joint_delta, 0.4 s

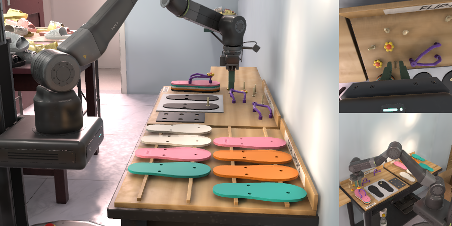R joints -41 58 53 0 69 41, 603 378 43, 0 0 -100, 0 -100 0, 20. Torso joints 333. Base. Camera 531 -1320 459, -9 95 -30, 100 9 -1

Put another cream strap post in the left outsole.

R499501499500501501480 B500500500
